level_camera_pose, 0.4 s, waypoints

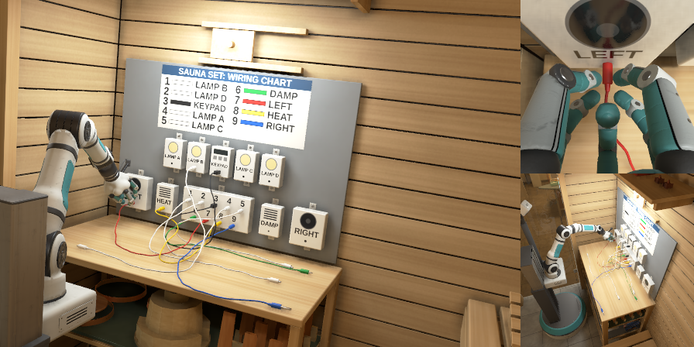R -467 510 1979, 25 74 62, 32 54 -78, 25, tips 0 -24 147, 24 -8 147, 10 13 147, 13 -17 93, -16 -6 147. Base. Camera 609, 2 17 98, 99 -11 0
R383628745525574562532554422025t500500500i500500500m500500500r500500500l500500500 B500500500

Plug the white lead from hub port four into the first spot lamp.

R376615722511561579565556448025t500499501l500501500
